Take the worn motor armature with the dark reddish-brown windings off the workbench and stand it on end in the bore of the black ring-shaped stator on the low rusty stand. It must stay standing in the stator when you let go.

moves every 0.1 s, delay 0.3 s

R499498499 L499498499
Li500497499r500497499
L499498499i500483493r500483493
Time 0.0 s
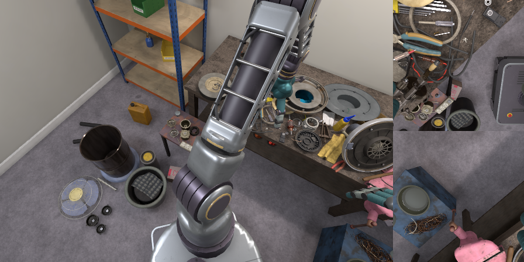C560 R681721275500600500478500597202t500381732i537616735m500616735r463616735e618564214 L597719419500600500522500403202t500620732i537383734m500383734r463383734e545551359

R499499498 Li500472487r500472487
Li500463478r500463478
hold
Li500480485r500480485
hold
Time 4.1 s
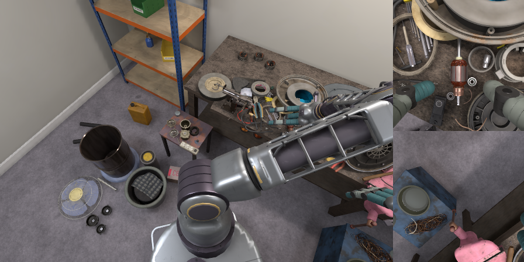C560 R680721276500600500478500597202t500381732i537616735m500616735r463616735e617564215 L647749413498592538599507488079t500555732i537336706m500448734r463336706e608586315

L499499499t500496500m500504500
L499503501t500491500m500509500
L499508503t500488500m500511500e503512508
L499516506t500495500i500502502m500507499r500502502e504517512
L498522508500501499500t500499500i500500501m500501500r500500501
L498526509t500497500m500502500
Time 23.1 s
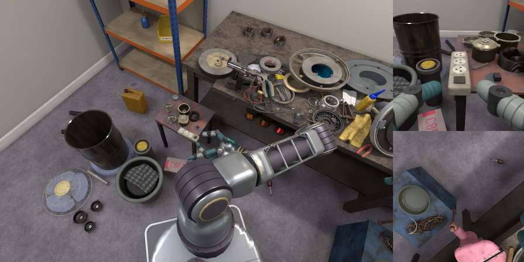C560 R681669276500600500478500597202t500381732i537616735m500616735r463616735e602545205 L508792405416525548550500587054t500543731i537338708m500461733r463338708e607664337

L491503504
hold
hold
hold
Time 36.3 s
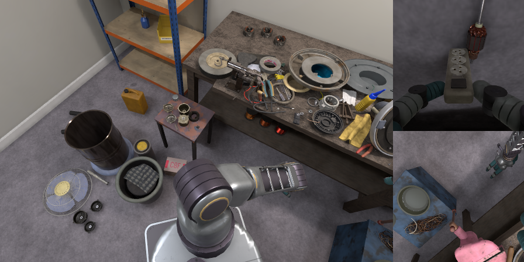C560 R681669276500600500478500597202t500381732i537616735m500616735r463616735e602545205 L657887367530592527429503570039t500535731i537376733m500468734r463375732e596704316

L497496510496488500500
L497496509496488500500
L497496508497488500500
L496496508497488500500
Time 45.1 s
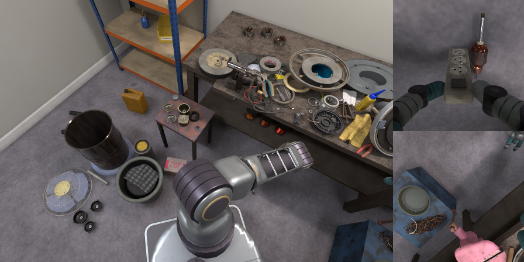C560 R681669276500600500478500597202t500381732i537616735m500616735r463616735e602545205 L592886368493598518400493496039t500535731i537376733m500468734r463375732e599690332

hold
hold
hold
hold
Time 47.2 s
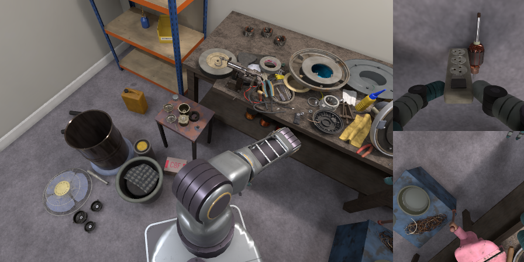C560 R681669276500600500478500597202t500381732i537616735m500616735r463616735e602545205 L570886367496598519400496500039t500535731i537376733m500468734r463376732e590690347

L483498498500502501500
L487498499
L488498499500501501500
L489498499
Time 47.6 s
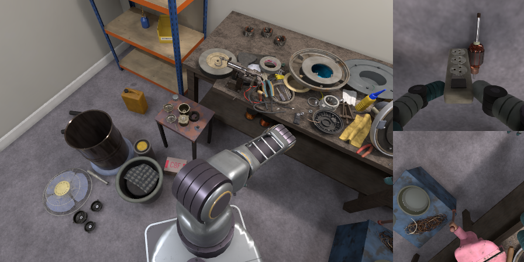C560 R681669276500600500478500597202t500381732i537616735m500616735r463616735e602545205 L562886366496598519400496503039t500535731i537376733m500468734r463376732e586691352

L490497500500501501500e494502506
L491497500e494502505
L491498500500501500500e496502503
L493498499
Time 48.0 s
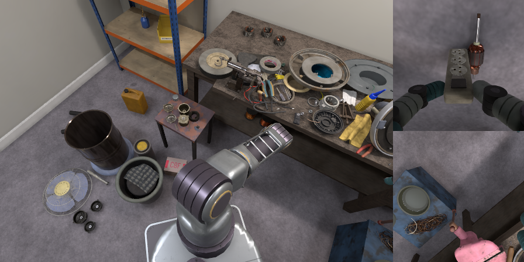C560 R681669276500600500478500597202t500381732i537616735m500616735r463616735e602545205 L557886366496598519400495505039t500535731i537376733m500468734r463376732e584692354

hold
L500497500500500501500
hold
hold
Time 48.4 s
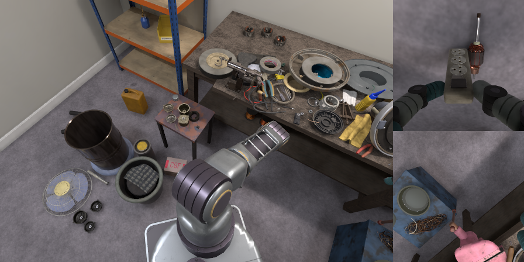C560 R681669276500600500478500597202t500381732i537616735m500616735r463616735e602545205 L553886366497598519400496506039t500535731i537376733m500468734r463376732e581692356

hold
hold
L499499500
hold
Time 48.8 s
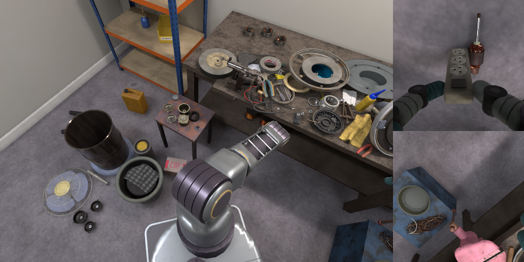C560 R681669276500600500478500597202t500381732i537616735m500616735r463616735e602545205 L553885366496598518400495506039t500535731i537376733m500468734r463376732e582692356

hold
L500498499
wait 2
L506494500
L512487499500500501500
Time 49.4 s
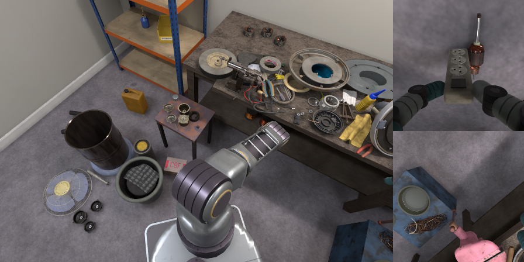C560 R681669276500600500478500597202t500381732i537616735m500616735r463616735e602545205 L553886366496598518400495506039t500535731i537376733m500468734r463376732e582692356

L514474500499501502500
L509462500499503503500
L506452502497506505500
L503449501495508508500
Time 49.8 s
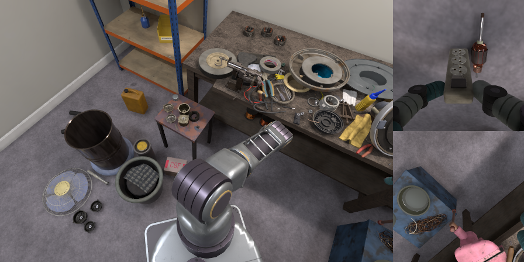C560 R681669276500600500478500597202t500381732i537616735m500616735r463616735e602545205 L556883365496598518400494506039t500535731i537376733m500468734r463376732e584690355

L501453504494510511500
L498461504494511513500
L498466504493512514500
L498468504493512514500
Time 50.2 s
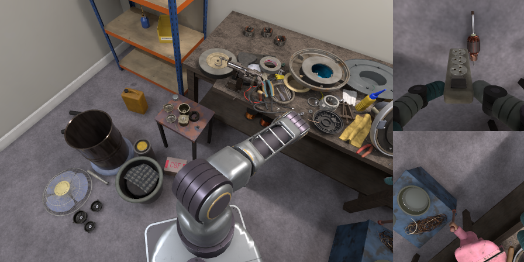C560 R681669276500600500478500597202t500381732i537616735m500616735r463616735e602545205 L558864366490598514402487517039t500535731i537376733m500468734r463376732e593672356

L498468504494512514500
L498468504494512514500
L498468504494513513500
L498468505493513513500
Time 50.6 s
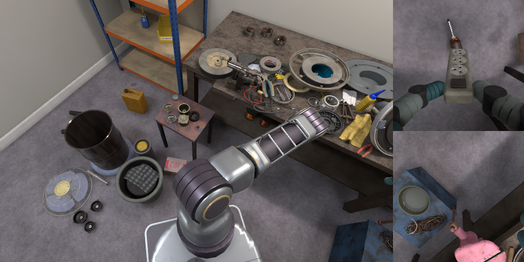C560 R681669276500600500478500597202t500381732i537616735m500616735r463616735e602545205 L557850367474596507411473536039t500535731i537376733m500468734r463376732e601659350

L497469504494512514500
L496470505494512514500
L495471503494512513500e510495481
L492472505494513513500e509497482
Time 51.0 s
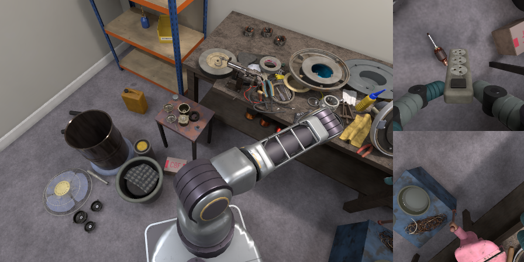C560 R681669276500600500478500597202t500381732i537616735m500616735r463616735e602545205 L555837369458591504425463555039t500535731i537376733m500468734r463376732e607650343

L490473505494513513500e508500483
L488474505494513514500
L486474506494512514500
L484476506494512513500
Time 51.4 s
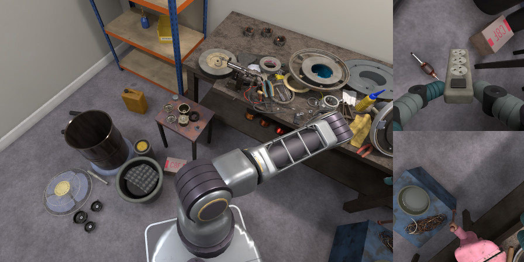C560 R681669276500600500478500597202t500381732i537616735m500616735r463616735e602545205 L552825370444583505444458571039t500535731i537376733m500468734r463376732e611646337

L482477506494512513500
L481478506494513513500
L479479507494513513500
L478480507494513514500
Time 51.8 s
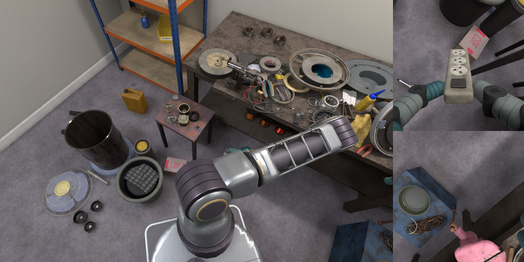C560 R681669276500600500478500597202t500381732i537616735m500616735r463616735e602545205 L546815373431572509466458584039t500535731i537376733m500468734r463376732e613646333

L477480507494512514500
L478480506494512513500
L476480506494513513500e505514480
L477480505494513513500
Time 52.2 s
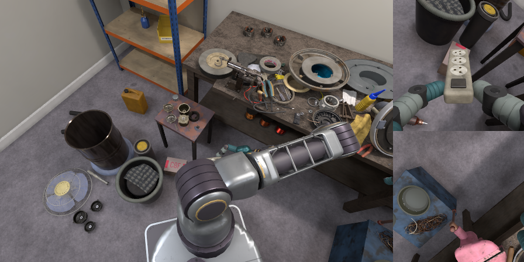C560 R681669276500600500478500597202t500381732i537616735m500616735r463616735e602545205 L537807376421560516491463592039t500535731i537376733m500468734r463376732e614648328

L477479505494513513500
L477479506494513513500
L476480506494513513500
L476481507495512513500
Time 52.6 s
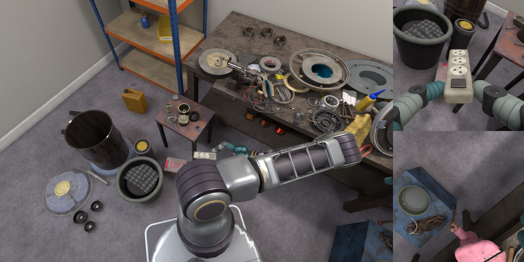C560 R681669276500600500478500597202t500381732i537616735m500616735r463616735e602545205 L527798379416547526514473595039t500535731i537376733m500468734r463376732e616652322

L474482514495512513500
L471486522494512512500
L470495533496509509500e493528501
L474503541497506506500e489531511
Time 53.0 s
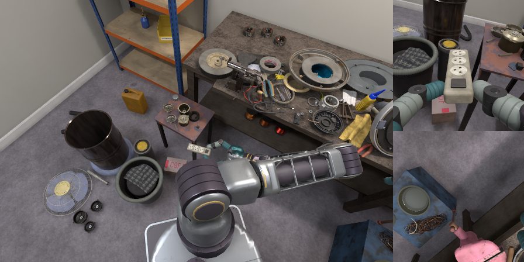C560 R681669276500600500478500597202t500381732i537616735m500616735r463616735e602545205 L517790383414535538536487593039t500535731i537376733m500468734r463376732e617657314

L477506542498504504500e487528519
L481507538499504503500e487523520
L485505529e490517513
L491503519500503500500e494512506
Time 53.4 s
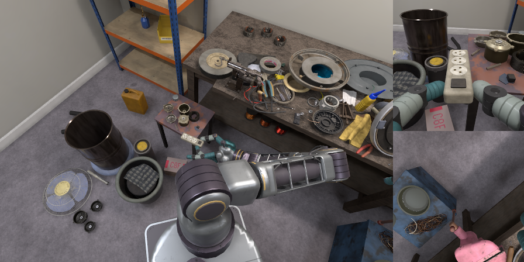C560 R681669276500600500478500597202t500381732i537616735m500616735r463616735e602545205 L506789398415527546547499588039t500535731i537376733m500468734r463376732e615667315

L495501509e497508501
hold
L500498500
hold
